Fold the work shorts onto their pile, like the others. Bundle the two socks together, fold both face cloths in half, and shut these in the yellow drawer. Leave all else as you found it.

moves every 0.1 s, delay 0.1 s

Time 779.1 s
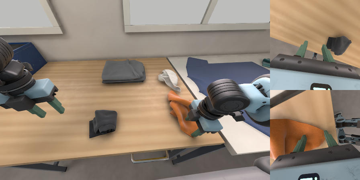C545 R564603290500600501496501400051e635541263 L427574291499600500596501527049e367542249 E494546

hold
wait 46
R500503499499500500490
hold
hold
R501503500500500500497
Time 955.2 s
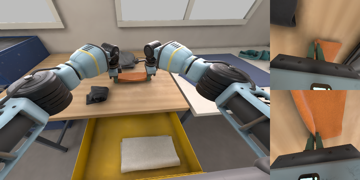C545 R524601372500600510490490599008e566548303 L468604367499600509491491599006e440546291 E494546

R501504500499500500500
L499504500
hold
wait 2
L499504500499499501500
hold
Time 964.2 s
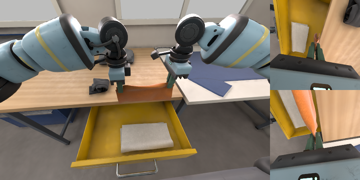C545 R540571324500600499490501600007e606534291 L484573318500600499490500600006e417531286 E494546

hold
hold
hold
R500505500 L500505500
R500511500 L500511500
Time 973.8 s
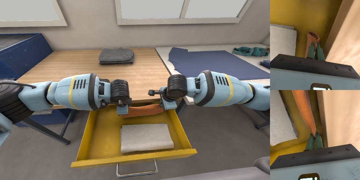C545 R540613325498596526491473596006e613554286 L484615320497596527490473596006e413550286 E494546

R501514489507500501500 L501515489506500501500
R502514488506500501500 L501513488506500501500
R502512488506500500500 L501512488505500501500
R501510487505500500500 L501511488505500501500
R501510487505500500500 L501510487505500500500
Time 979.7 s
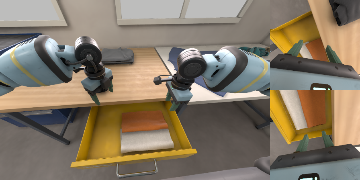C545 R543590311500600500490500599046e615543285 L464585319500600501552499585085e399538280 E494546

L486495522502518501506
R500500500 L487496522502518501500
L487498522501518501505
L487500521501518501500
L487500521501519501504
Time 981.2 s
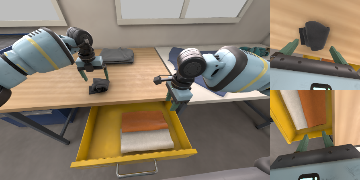C545 R543590311500600499490501599046e615543285 L445585351500600505599500510108e406538283 E494546

hold
hold
hold
L499504500500499500500
L499508501500498500500
L500513501500496500500
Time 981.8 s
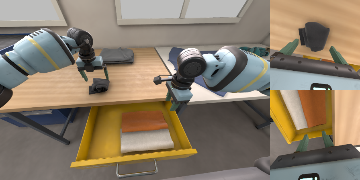C545 R543590311500600499490500599046e615543285 L445587352500600505599500512108e406538283 E494546

L500517501500495500500
L500520501500494500500
L500520501499494499500
L500520501499494499500
L499518502500495500500
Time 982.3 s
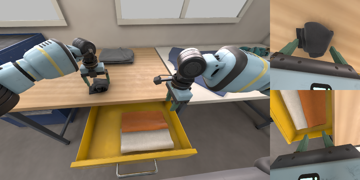C545 R543590311500600499490501599046e615543285 L445596352500600504598499521108e407543284 E494546

L499515501500496500500
L500510500500497500500
hold
hold
L500500500
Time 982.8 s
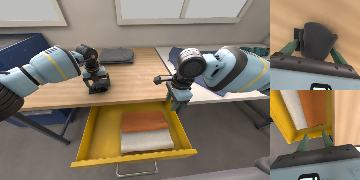C545 R543590311500600499490501599046e615543285 L445601352499600504596500526108e407546284 E494546

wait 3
L500502500
hold
L500503501
hold
L500502500
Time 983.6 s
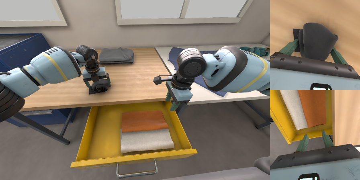C545 R543590311500600499490501599046e615543285 L445603353499600504596500527108e407546284 E494546

L500502500
hold
hold
L500501500500500500490
L500501500500500499490
L501502500
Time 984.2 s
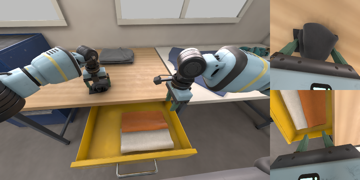C545 R543590311500600499490500599046e615543286 L445603352499600504596500527098e407546284 E494546

hold
L500502500500500500490
L500502500500500500490
L501502500500500499490
L501502500500500499490
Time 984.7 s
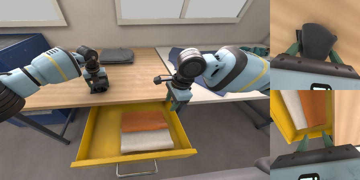C545 R543590311500600499490500599046e615543286 L445603352499600504596500527088e407546284 E494546

hold
L500503500
L500503500500500500490
L500503500500500500490
hold
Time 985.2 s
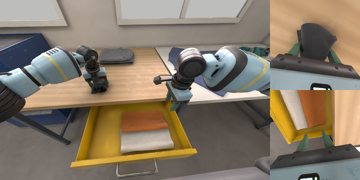C545 R543590311500600500490500599046e615543286 L445603352499600504596500527068e408547284 E494546

L501502500
L501502500500500499490
L501502501500500499490
hold
L501503500
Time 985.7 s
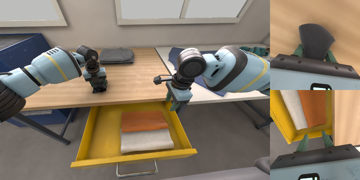C545 R543590311500600499490500599046e615543286 L445603353499600503596500527059e408547284 E494546

L500503500500500499490
hold
hold
hold
L501503500500500500490
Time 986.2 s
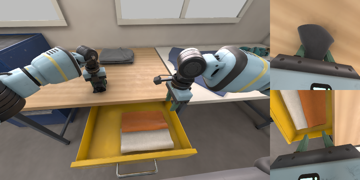C545 R543590311500600500490500599046e615543286 L445603353499600503596500527049e408547284 E494546

L501502500500500500490
hold
L500503500
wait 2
L500503500500500499503
hold
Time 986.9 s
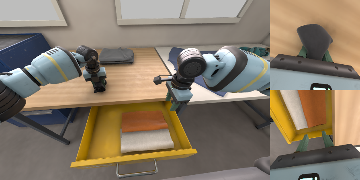C545 R543590311500600499490500599046e615543286 L445603353500600504596499527043e407547284 E494546

L500503500500500500500
L500503500500500500497
hold
hold
L500503500500500500493
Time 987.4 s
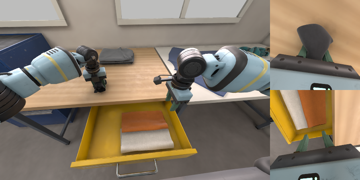C545 R543590311500600499490500599046e615543286 L445603353500600504596499527040e407547284 E494546

hold
L500502500500500500497
hold
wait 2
L500500500
hold
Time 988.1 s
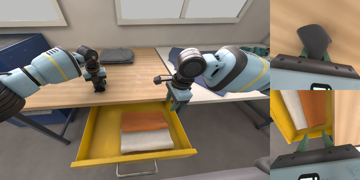C545 R543590311500600499490500599046e615543286 L445603353499600504596500527032e407546284 E494546

hold
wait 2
L500496500
L500491500
L500485499500501500500
L501482498
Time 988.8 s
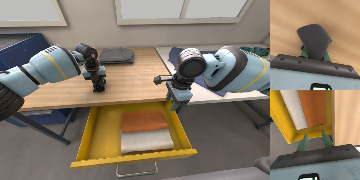C545 R543590311500600499490501599046e615543285 L445599352500600504597499526032e407545284 E494546

L502481496500501500500
L502484493499502500500
L503487489499502500500
L505489484499502500500
L507492480499502500500
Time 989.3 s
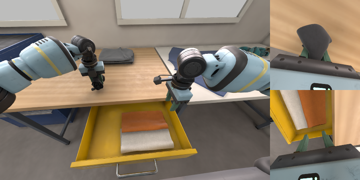C545 R543590311500600499490501599046e615543285 L446591348500600503597500523032e405541283 E494546

L507495479499502500500
L506497482499502500500
L504499487
L502500493
hold
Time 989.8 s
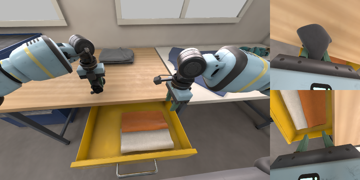C545 R543590311500600499490501599046e615543285 L449589339499600502598500521032e400541280 E494546

hold
L502500494
L504500486499501500500
L504500478
L505501473499502500500
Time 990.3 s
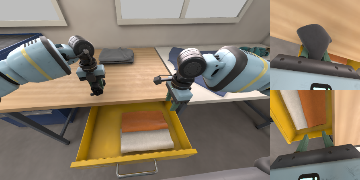C545 R543590311500600499490501599046e615543285 L451589334500600501598500520032e397541279 E494546

L507501469
L507501468499502500500
L507501468499502499500
L507502469499502499500
L507503470498502500500
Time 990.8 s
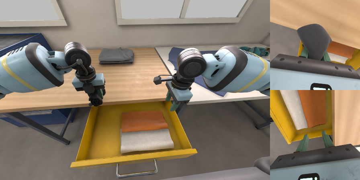C545 R543590311500600499490501599046e615543285 L454590317500600501599500516032e391542275 E494546

L506505471498502500500e493500495
L506511471499502500500
L506517471500503500500
L505523473
L505527476499502500500
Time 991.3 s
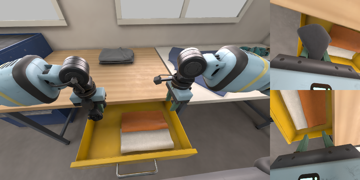C545 R543590311500600499490501599046e615543285 L458597301500600500599500512031e387545272 E494546

L504528482499502500500
L502528487500502500500
L501529491
L501530494
L500530496
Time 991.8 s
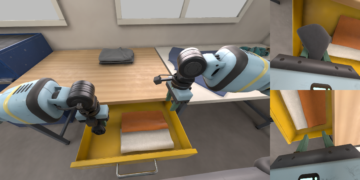C545 R543590311500600499490500599046e615543285 L459612294500600500600500509031e387554271 E494546

L500528497e499512497
L500523498e500509498
L501517499e500507499
L500509500
hold
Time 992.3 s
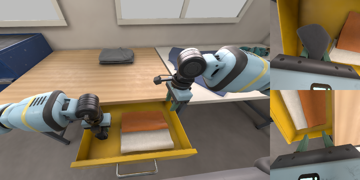C545 R543590311500600499490501599046e615543285 L459623293500600499600500509031e387559270 E494546

hold
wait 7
L500501500
L501503500
L501505500
L501505500
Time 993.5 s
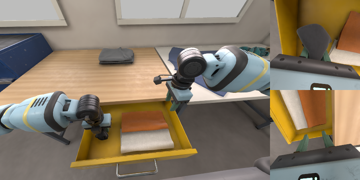C545 R543590311500600499490501599046e615543285 L459625293500600500600500510031e387560270 E494546

L501505500500500499500
L501505500
L500506500
L501506500
L501505500
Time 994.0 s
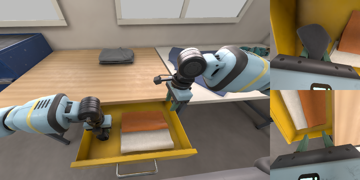C545 R543590311500600499490501599046e615543285 L459628293500600499600500510031e387561269 E494546

L501505501
L501506501
L501506500
L500506500
L500506500
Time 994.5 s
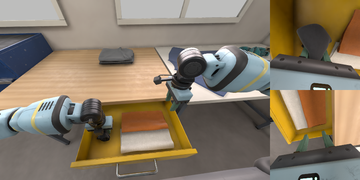C545 R543590311500600499490501599046e615543285 L460631294500600499600500510031e388563270 E494546

L501505500
L501505500
L501505500
L500505500
L500503500
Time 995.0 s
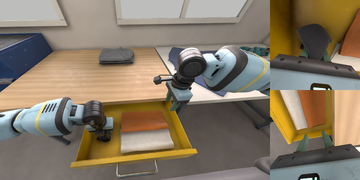C545 R543590311500600499490501599046e615543285 L460634294500600500600500510031e389565270 E494546

hold
hold
L500500500500499500511
hold
hold
hold
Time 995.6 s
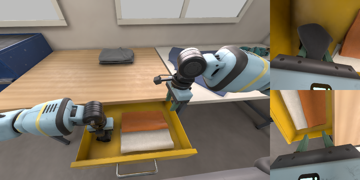C545 R543590311500600499490501599046e615543285 L460634294500600500599500510043e389565270 E494546

L500500500500500500512
hold
hold
hold
L500500500500500500513
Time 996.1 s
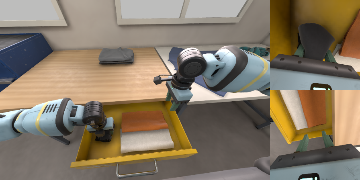C545 R543590311500600499490501599046e615543285 L460634294500600500599500510055e389565269 E494546

hold
hold
hold
L500500500500500500514
hold
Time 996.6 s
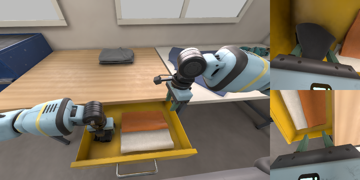C545 R543590311500600499490501599046e615543285 L460634294500600500599500510075e389565269 E494546

hold
hold
L500500500500500500514
hold
hold
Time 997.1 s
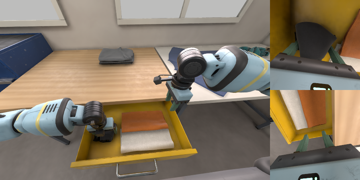C545 R543590311500600499490501599046e615543285 L460634294500600500599500510096e389565269 E494546

hold
L500500500500500500508
hold
hold
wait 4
L500495500
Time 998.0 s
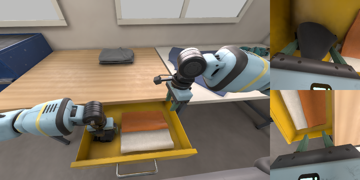C545 R543590311500600499490501599046e615543285 L460634294500600500599500510104e389565269 E494546

L500489500
L499483500501501500500
L499478500501501500503
L499473500
L499471500
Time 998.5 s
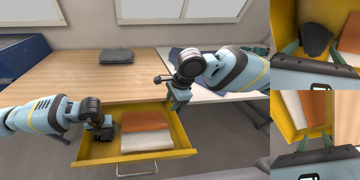C545 R543590311500600499490501599046e615543285 L460625294501600501600499510107e388561270 E494546

L499471500500499501500
L499471499500498501494e499481503
L499471499499496500500e497483501
L498471499499494500495e497485500
L498471499500494500500
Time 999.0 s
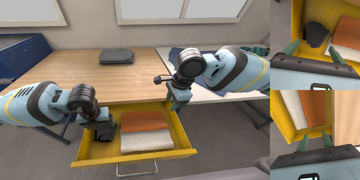C545 R543590311500600499490500599046e615543285 L459609294500600500599500514096e386553270 E494546

L498471498500494500496
L498474498500494500500
L498476498500495500500
L498481498500496500500
L499486499500497500500
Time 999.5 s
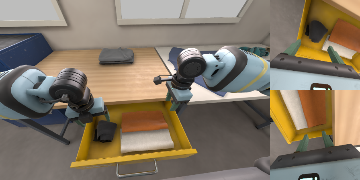C545 R543590311500600499490501599046e615543285 L458594292500600501597500525092e385545270 E494546

L500494499
L500498500500499500497
hold
hold
hold
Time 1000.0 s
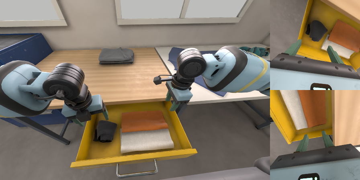C545 R543590311500600499490501599046e615543285 L458592292500600501596499527089e385544270 E494546

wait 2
R495500494
R488500488500500500497
R481501481
R476502474500500500497
R474503470
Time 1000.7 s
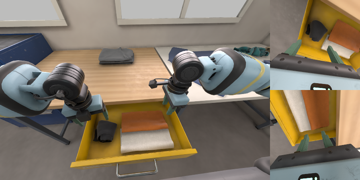C545 R535590303500600500490500599040e610543289 L458592292500600501596499527089e385544270 E494546

R473504468
R473505467
R474506467499500500495e474500513
R476507467e473500512
R477507468e473502512
